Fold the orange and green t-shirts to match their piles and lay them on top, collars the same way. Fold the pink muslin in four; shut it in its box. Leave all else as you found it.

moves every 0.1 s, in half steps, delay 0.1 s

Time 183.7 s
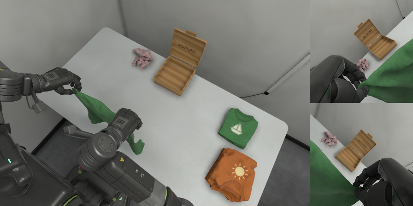C566 R477657296504600509539490591000t517546622i526555626m504554624r488550622l473551610e518650224 L426657330507600507430509429000t517457622i522441625m504442624r487446622l472443609e345637353

R466518451487500505500e493484476 L466518453490500510500
R471520456487500505500e494486474 L469520458490500508500e483482486
R483530476 L483530476495500505500e482486490
R495538495 L495538495e489502502
R505546507 L505546507498500502500
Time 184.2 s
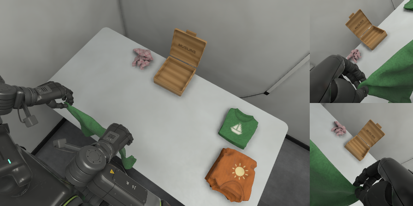C566 R471664286500600500540500592000t517546622i526555626m504554624r488550622l473551610e518649219 L420664320501600501430501428000t517457622i522441625m504442624r487446622l472443609e342635351

R509548514 L509548514
R515550524 L517550526
R523554536 L523554536
R527556543 L525558543
R529558546 L529558546
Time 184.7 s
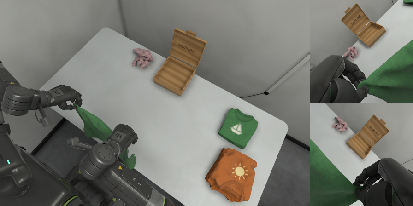C566 R475678292500600500540500592000t517546622i526555626m504554624r488550622l473551610e521657220 L424678327500600500430500428000t517457622i522441625m504442624r487446622l472443609e344644356

R532560548 L532560550
R535560551 L533560553
R537560554 L535560555
R535560555 L535560555
R535562555 L535562555
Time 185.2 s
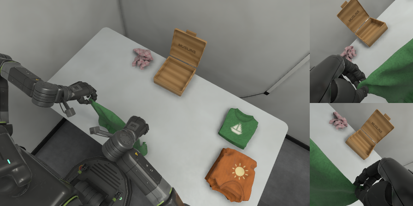C566 R484694306500600499540501592000t517546622i526555626m504554624r488550622l473551610e523666224 L433694340500600500430499428000t517457622i522441625m504442624r487446622l472443609e347656361

R537562554 L535562555
R537560554 L535562553
R535558555 L535560553
R535560555 L535560555
R537562556 L536562557
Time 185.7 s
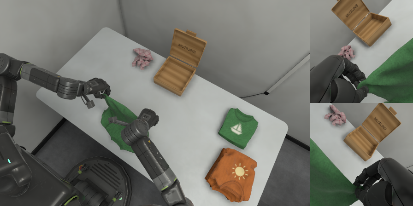C566 R494711320500600499540501592000t517546622i526555626m504554624r488550622l473551610e524675230 L443711355499600500430499428000t517457622i522441625m504442624r487446622l472443609e351667364

R537562556 L537562556
R537560556 L535560553e524530503
R534554551e495522532 L532554550
R532550548e492518533 L530550548
R530546548e492518533 L530548548
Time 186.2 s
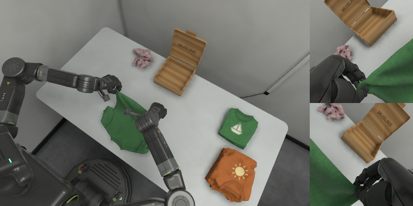C566 R504727334500600499540501592000t517546622i526555626m504554624r488550622l473551610e523682239 L453727369499600500430499429000t517457622i522441625m504442624r487446622l472443609e357675365

R531548546 L531550546
R531550546 L530550548
R531548546 L531546546
R531548546 L529548546
R531548546 L531548546
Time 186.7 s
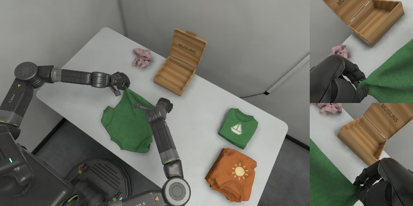C566 R513741347500600499540501592000t517546622i526555626m504554624r488550622l473551610e520688248 L461740382499600500430499429000t517457622i522441625m504442624r487446622l472443609e365683364

R531548546 L531548546
R529546546 L529546546e544526487
R524536540 L524538538
R520530531 L519528533
R518524529 L518526529
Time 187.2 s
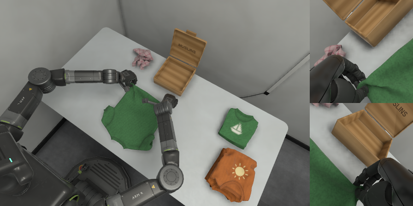C566 R520753358500600499540501592000t517546622i526555626m504554624r488550622l473551610e515694258 L469753393500600500430499429000t517457622i522441625m504442624r487446622l472443609e375690361

R518524529 L519524527
R518524529 L518526529
R517522524 L517524526
R511514517 L511514517
hold
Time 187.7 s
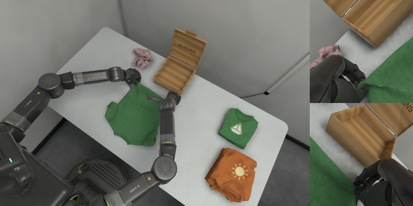C566 R525760365500600500540500592000t517546622i526555626m504554624r488550622l473551610e509698266 L474760401500600500430499429000t517457622i522441625m504442624r487446622l472443609e384695357

hold
hold
hold
hold
hold
R498498500 L500498500
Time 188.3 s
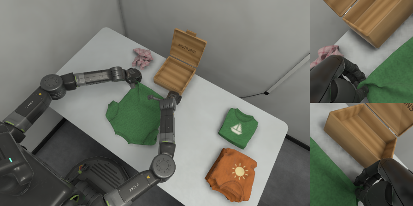C566 R526760366500600500540500592000t517546622i526555626m504554624r488550622l473551610e509698266 L474760401500600500430500428000t517457622i522441625m504442624r487446622l472443609e383695357

hold
hold
R498496500 L498496498
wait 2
R498478500e501484506 L498478498
R498460502 L498460498
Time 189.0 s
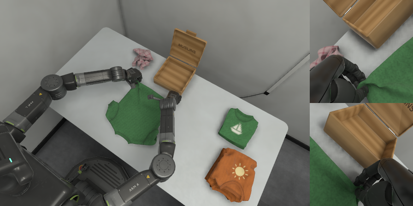C566 R526759366500600500540500592000t517546622i526555626m504554624r488550622l473551610e509697266 L474759401500600500430500428000t517457622i522441625m504442624r487446622l472443609e384694357

R497448503 L498448500
R495454503 L498456498
R501472504 L501472504
R505492507 L505494507
R506504510 L506504510
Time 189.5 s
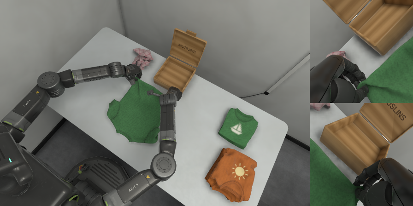C566 R526751368500600500540500592000t517546622i526555626m504554624r488550622l473551610e509693267 L475751402500600500430500428000t517457622i522441625m504442624r487446622l472443609e384691358

R504506509 L505506507
R498512500 L498512500
R492518490 L490520490
R489522483 L487524485e491506504
R489522483 L487522485
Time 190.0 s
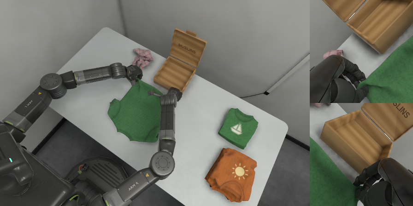C566 R526755368500600500540500592000t517546622i526555626m504554624r488550622l473551610e509695267 L474755402500600500430500428000t517457622i522441625m504442624r487446622l472443609e384693357

R488520483 L489516483
R488512483 L488512483
R488508483 L488508483
R488506483 L488508483
R488508483 L488508483
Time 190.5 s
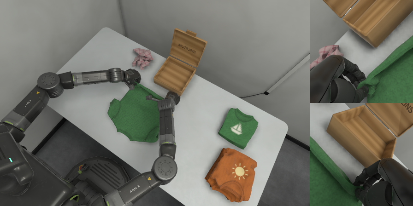C566 R523759364500600500540500592000t517546622i526555626m504554624r488550622l473551610e511697263 L472759398500600500430500428000t517457622i522441625m504442624r487446622l472443609e380693359

R489508483 L487508485
hold
L497500495
hold
hold
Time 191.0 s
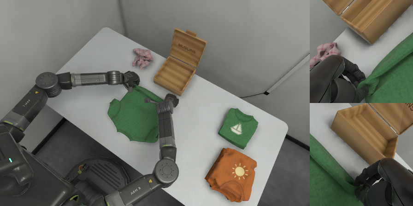C566 R522760362500600500540500592000t517546622i526555626m504554624r488550622l473551610e512698261 L471760396500600500430500428000t517457622i522441625m504442624r487446622l472443609e378694360

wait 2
R498500498 L498498498
hold
L498500498
R500498502 L500500502
R501500506 L505500507
R502500511 L508498508
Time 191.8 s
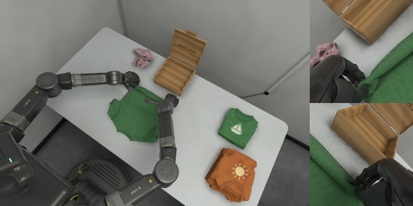C566 R522761362500600500540500592000t517546622i526555626m504554624r488550622l473551610e512698262 L471761396500600500430500428000t517457622i522441625m504442624r487446622l472443609e379694359

R504498511 L508498508
R504498509 L508498508
R502498509 L508500510
R502500511 L508500508
R502498511 L508498510
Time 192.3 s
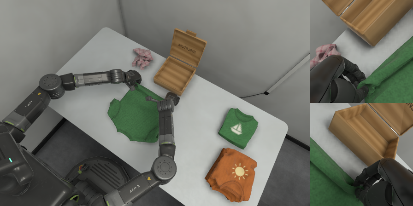C566 R523761365500600500540500592000t517546622i526555626m504554624r488550622l473551610e510698265 L474761399500600500430500428000t517457622i522441625m504442624r487446622l472443609e383695357

R503498507 L505498505
L502498500
L498498500
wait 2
Rt502523488l500501500 Lt502477489
Rt501513494i495488495m500497498r500504500l499504500 L500498500t500487495i498510497m500504499r500498500l500498500
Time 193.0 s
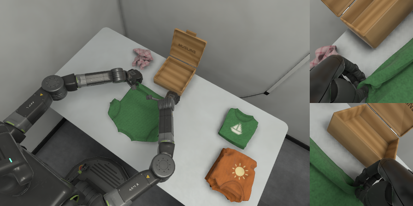C566 R524761366500600500540500592000t517546622i526555626m504554624r488550622l473551610e509698266 L475761400500600500430500428000t517457622i522441625m504442624r487446622l472443609e385696356

R500498502t499497500i496498498m500503500r500507500l499509500 Lt498502500i499502499m500499500r500495500l500495500
Rt498488503i496505500m500506501r500507500l500511500 L502498500t498510503i499498501m500497501r500493500l500494500
R500498502i498503500m500504501r500507500l500505500 L502498502t498512503i500497501m500496501r500494500l500494500
R500498502t500486503i498506500m500505501r500507500l500505500 L502496502t498512502
R500498502l500503500 L502496502t500507500i500496500m500497500r500497500l500497500
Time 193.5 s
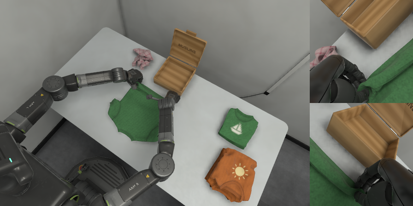C566 R524761367500600500540500592008t515536624i522559625m504559625r488558622l472561610e508698267 L476761401500600500430500428012t515466625i521439626m504439625r487439622l472437609e386696356

R500496502t500494500i499505500m500505500r500505500l500506500 Li500496500m500497500r500497500l500497500
R500496502t500500499i500502500m500502499r500502500l500503500 L502498500
R500496502t500498499i500504500m500504500r500505500l500505500 L502498502t500502500i500497500m500497500r500496500l500496500
R500496502r500503500l500503500 Lt500503500i500497500m500496500r500496500l500496500
R500498502t500495500i500505500m500505500r500505500l500505500 L500498502t500504500i500496500m500496500r500496500l500496500
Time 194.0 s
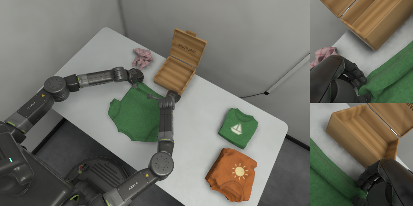C566 R525761368500600500540500592021t515529624i521565625m504565625r488565622l472567610e508699268 L477761402500600500430500428022t515472624i521435626m504435625r487434622l472432609e388696355

R499498504 L502498502
Rt500495500i500505500m500505500r500505500l500505500 Lt500505500i500496500m500496500r500496500l500496500
R500496502i500503500 L502498500t500503500
R500496502t500495500i500505500m500505500r500505500l500505500 L502498502t500505500i500494500m500495500r500495500l500495500
R500496502i500503500m500503500 Lt500503500m500497500r500497500
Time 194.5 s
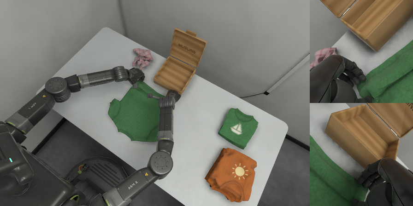C566 R525761369500600500540500592033t515523624i521571625m504571625r488571622l472574610e507699269 L477761403500600500430500428033t515477624i521430626m504429625r487428622l472427609e389697354

R500498502t500495500i500505500m500505500r500505500l500505500 L500496502t500505500i500492499m500495500r500495500l501495500
L500496502
L500498500i500496500
R498496500 Li500500501
Li500502500
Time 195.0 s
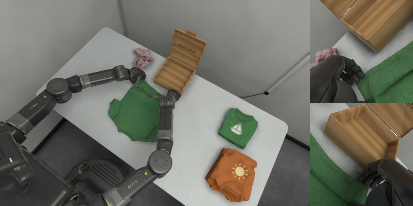C566 R525761369500600500540500592044t514518624i521576625m504576625r488577622l472579610e506699270 L478762403500600500430500428044t515482624i521421625m504424625r487423622l473421609e390697353

Li500502500
Li500502500
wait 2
R498490498 L497490497
R498480498 L497480497
R498474498 L498474498
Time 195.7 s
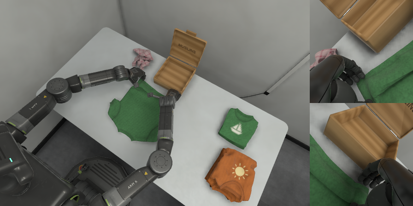C566 R525760370500600500540500592044t514518624i521576625m504577625r488577622l472579610e507698269 L478760403500600500430500428043t515482624i521424625m504424625r487423622l473421609e390696354

R497474497 L497472497
R495468493 L495466497
R492456488 L493456494
R489448485 L490450490
R488450483t501500500i500499500m500499500r500499500l501499500 L491448486m500501500r500501500
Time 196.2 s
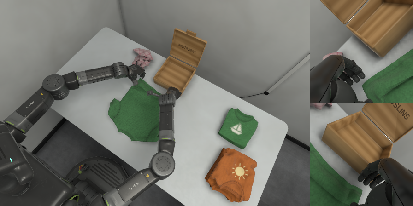C566 R524750368500600500540500592044t514518624i521576625m504577625r488577622l472579610e510694266 L477751402500600500430500428043t515482624i521424625m504424625r487423622l473421609e387691356

R495456476500492500500 L471456483500510500500l500501500
R505464468500480500500t500501500l500501500 L446466477500524500500t500499500i500501500e425480532
R512472464500474500500t500503500r500499500l500499500 L425472477500532500500t500497500i500502500r500501500e406482534
R513472462500472502500t500500501l500501500 L422472474498536500500t500500501i500501500
R515472462500472502500t500502500i500499500m500499500r500499500l500498500 L422472474498536500500t500498500i500501500m500501500r500501500l500502500
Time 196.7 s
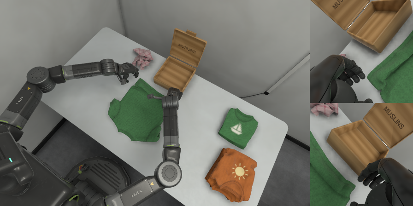C566 R526742360500600500524500597041t515519624i521575625m504576625r488576622l472579610e515691258 L464742397500600501417501444041t515481624i521426625m504425625r487424622l473422609e367686364

R515474462500472500500t500501500i501500500l500501500 L424472474500536500500t500500501m500501500l499500500
R515474460500472500500t500503499i500499500r500498500l500497500 L424472474500536500500t500497500i500502500r500502500l500502500
R513472460500472500500t500507499i500497500m500498500e513490472 L424472474498536502500t500499500i500501500r500501500l499500500
R513472462500472500500t500501500m500498500l500499500 L424474474498536502500m500501500r500502500l500502500
R515472462500472500500t500502500i500499500m500499500r500498500l500498500 L424474474498536500500t500499500i500501500l500501500
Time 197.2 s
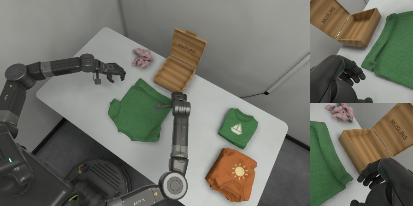C566 R530735350501600501499499600034t515524624i521573625m504573625r488574622l472576610e519689249 L445735391500600501404500472038t515479625i521427625m504426625r487426622l472424609e345685365

R515474460500472502500t500498500r500499500l500501500 L424474474498536500500t500497499r500502500l500502500
R515474462500472502500t500501500i500499500m500499500l500498500 L426474475500536500500t500499500r500501500l500501500
R510480474500480500500t500506500i500497500m500498500 L447480482500526500500m500502500
Rt501508499i500496500 L474490490498512502500
Rt500498500i500500501 L495498497498504502500m500501500
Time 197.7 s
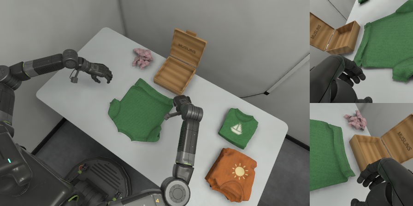C566 R533730343500600501480499598028t515527624i521570625m504572625r488573622l472575610e521689245 L430730386501600501400501496035t515478625i521428625m504428625r487428622l472425609e331685363

Ri500501500
Ri500502500m500501500
R499496496
R500496490 L501498496e504492501 B501499502
R502498482500502500500 L504498491500502500500 B503499505
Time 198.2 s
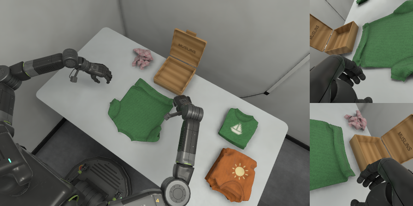C566 R533730343500600501480500598034t515523624i521572625m504572625r488573622l472575610e521689245 L430730386500600500400500497035t515478625i521428625m504428625r487428622l472425609e332685363

R504500474500504500500 L509496488500504500500 B505498509
R504500466500506500500 L512498484500506500500 B507497512
R505498460500506500500 L515498481500506500500 B508496515
R507498452500506500500 L517498477500506500500 B509496516
R506498446500508500500 L518498473500508500500 B510495519
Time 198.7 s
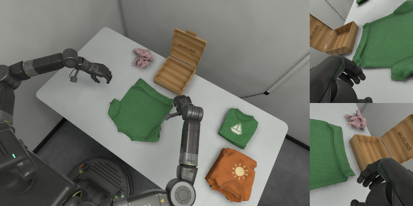C566 R533730343500600501480499598034t515523624i521572625m504572625r488573622l472575610e527689243 L430730386500600500400500497035t515478625i521428625m504428625r487428622l472425609e332684363

R505498442500510502500 L519498471500508500500 B511495520
R506498440500510502500 L521498472500508500500 B512495522
R508498438498508500500e508490436 L521498472500510500500 B512495522
R506498438498508500500 L521498472500510500500 B512494522
R506496438500508500500 L519496471500510498500 B512494522
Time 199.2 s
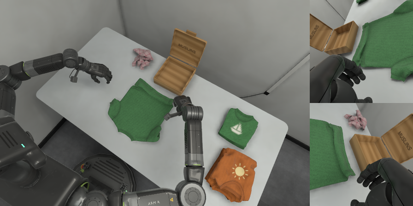C566 R533730343500600500480500598034t515523624i521572625m504572625r488573622l472575610e535687242 L430731386500600500400500497035t515478625i521428625m504428625r487428622l472425609e332685363

R507498442500508500500 L521496472500508498500 B512495521
R506498446500508500500 L518498473500508500500 B511495520
R503498451500508500500 L515500479500508500500 B510496517
R503496458500506500500 L513498480500506500500 B508496515
R502496464500506500500 L510498482500504500500e511494505 B507497513
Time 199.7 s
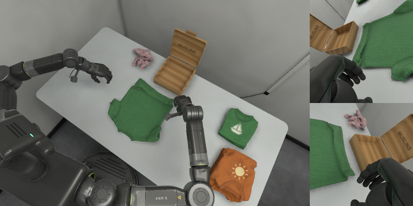C566 R533731343500600501480499598034t515523624i521572625m504572625r488573622l472575610e541686242 L430730386500600500400500497035t515478625i521428625m504428625r487428622l472425609e332685364

R500496473 L507498487500504500500 B505498510
R500498482 L504498493 B504498506
R498496491
L499498496
hold
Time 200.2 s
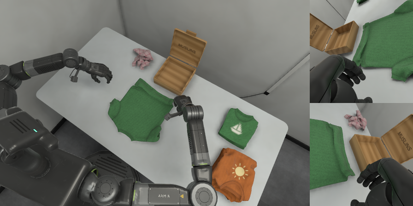C566 R533731343500600501479499598034t515523624i521572625m504572625r488573622l472575610e543686242 L431730386500600500400500497035t515478625i521428625m504428625r487428622l472425609e332685364

R498496500500502500500
R498498500
hold
hold
hold
R486502515500490498500t500496500i500503500m500503500r500503500l500503500 L513504478500506500500t500503500i500497500m500497500r500497500l500497500
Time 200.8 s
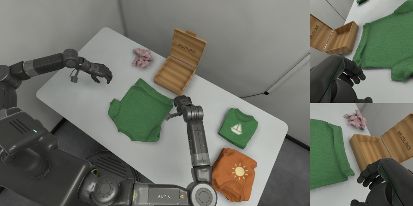C566 R533731343500600500480499598034t515523624i521572625m504572625r488573622l472575610e543686242 L430730386500600500400500497035t515478625i521428625m504428625r487428622l472425609e332685364

R472508531501480496500 L528508457500514500500l500498500
R466512540503476497500t500493500i500507500m500506500r500506500l500507500 L539512445500518500500t500507500i500494500m500493500r500493500l500494500
R469510538503476497500t500497500i500502500m500502500r500502500l500502499 L539512447500518500500t500502500i500498500m500498500r500498500l500498500
R469510536503476497500t500493500i500507500m500506500r500507500l500506499 L537510447500518498500t500506500i500494500m500494500r500494500l501494500
R469510536503476497500t500498500i500502500m500502500r500502500l500502500 L535510446500516498500t500502500i500498500m500499500r500499500l500498500
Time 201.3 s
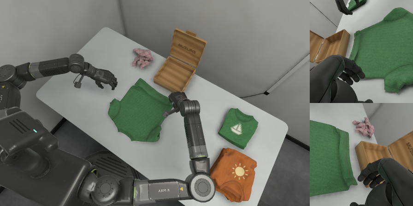C566 R527733351502600502463499593046t515517624i521577625m504577625r488577622l472580609e542689252 L439733375500600500400500510046t515483625i521423625m504423625r487422622l472420609e339687366

R469510536503476495500t500493500i500507500m500507500r500507500l500507500 L535510446500516500500t500507500i500493500m500493500r500493500l500494500e537502507
R469510536501476494500t500498500i500501500m500502500r500502500l500502500 L537512447500518500500t500502500i500499500m500499500r500499500l500499500e539502507
R467510536501476496500t500493500i500506500m500507500r500507500l500506500 L537510447500518500500t500507500i500494500m500494500r500493500l500494500
R469510538503476497500t500498500i500501500m500502500r500502500l500501500 L535512446500516500500t500502500i500498500m500498500r500498500l500498500
R469510538503476497500t500493500i500507500m500507500r500506500l501503500 L537510447500516498500t500507500i500493500m500493500r500493500l500494499
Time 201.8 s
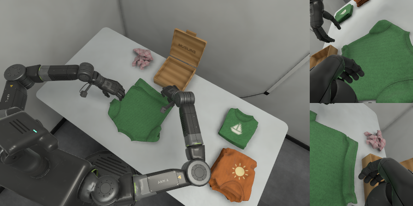C566 R520737361505600504444499583060t515509624i521584626m504585625r488585622l472588609e540692265 L449737361500600500403500525059t515490625i521416625m504417625r487416622l472413610e349688367

R467512536503476497500t500498500i500502500m500501500r500501500 L537512447500518498500t500502500i500498500m500498500r500498500l501499500
R467510538503476497500t500493500i500507500m500506500r500506500l501504499 L537512447500518500500t500507500i500493500m500493500r500493500l500494498
R469510538503476497500t500498500i500502500m500501500r500502500l500502499 L536512449500516500500t500503500i500497500m500497500r500497500l500498499
R474516533503480495500t500493500i500507500m500507500r500507500l499506498e482506545 L532518460500514500500t500508500i500492500m500492500r500492500l500494497e544510498
R479524530503486495500t500498500i500502500m500502500r500502500l499503499e483506537 L529524472498512500500t500504500i500497500m500497500r500497500l500496499e538512496
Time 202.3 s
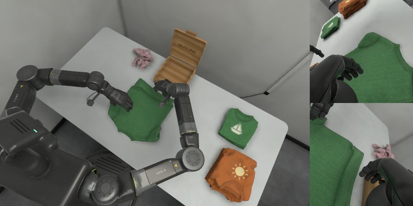C566 R512741371507599508427500568072t515503624i521590626m504590625r487591622l473591609e535695277 L459740348500600500408500539072t515497625i521409626m504409625r487409622l473409609e361691367

R479526528505488497500t500493500i500507500m500507500r500507499l500507497 L528528478498512498500t500508500i500493500m500492500r500493500l500494497
R480528526505488497500t500498500i500502500m500502500r500502499l500502499 L527528481500512498500t500504500i500497500m500496500r500497500l499494498
R482528527505488497500t500493500i500507500m500507500r500507500l500506497 L527528481502512500500t501507499i500495500m500492500r500492500l499492496
R482526527505488497500t500498500i500502500m500503500r500503500l500503499 L529526480500512500500t501503500i500496500m500496500r500496500l500497499
R480526526505486497500t501493500i500505500m500508500r500507500l499507497 L529526480500510498500t500505499i500494499m500494500r500494500l500496498
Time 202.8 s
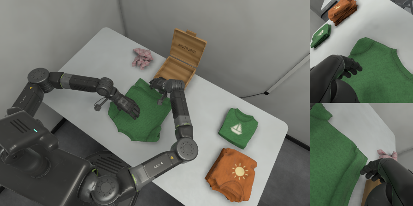C566 R508748379508599512420500560088t515496624i521599626m504598626r487599622l473597606e531699285 L466748343500600500413500549091t515506624i521401626m504400625r487399622l472400605e371696365

R482524525503488497500t501495499i500504499r500505500l499505497 L525526481500510498500l500497499
R488514516503492497500r500505500 L515516487
Rt500498500 Lt500501500
R496498499
hold
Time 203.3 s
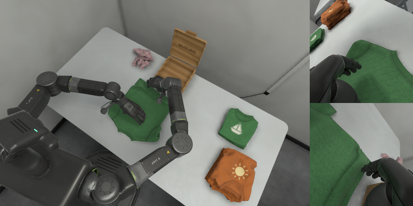C566 R505753384509598515416500554096t515489623i521604625m504604625r487605622l472600605e528701289 L471753339500600500416500554096t515510624i521396625m504396625r487395622l472397603e375699364

hold
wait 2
L496498499
L496498501
hold
L498498500
